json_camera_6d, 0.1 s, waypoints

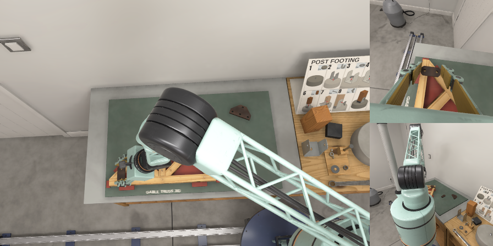R -277 214 1307, -55 30 78, -4 -94 34, 68. Base. Camera 1408, -4 -33 -94
{"arm": {"position": [-0.277, 0.214, 1.307], "rotation": [-0.837, -0.150, -0.527, -0.042, -0.941, 0.335], "gripper": 0.068}, "base": [0.000, 0.000, 0.000]}

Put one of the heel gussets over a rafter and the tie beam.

{"arm": {"position": [-0.289, 0.224, 1.324], "rotation": [-0.830, -0.154, -0.536, -0.040, -0.942, 0.332], "gripper": 0.056}, "base": [0.000, -0.001, 0.000]}
